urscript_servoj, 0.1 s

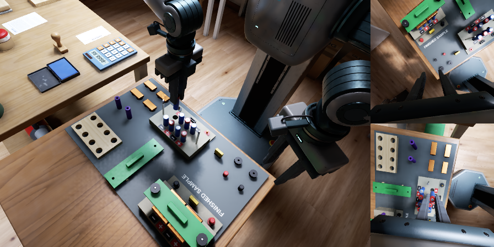R joints 106 25 -105 117 -80 77 -3, 501 -60 144, 0 0 -100, -100 -4 0, 17. L joints 116 54 -109 121 -76 84 39, 505 281 198, 0 0 -100, -42 -91 0, 42. Torso joints 575. Camera 825 264 662, -44 -37 -82, -73 68 8
servoj([1.8577, 0.4312, -1.8247, 2.0337, -1.3917, 1.3374, -0.0592]) # right
rq_move(221) # right
servoj([2.0323, 0.9412, -1.9090, 2.1098, -1.3229, 1.4704, 0.6721]) # left
rq_move(172) # left
set_torso([0.575])

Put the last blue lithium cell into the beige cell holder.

servoj([1.8447, 0.4299, -1.8349, 2.0389, -1.4142, 1.3274, -0.0461]) # right
rq_move(255) # right
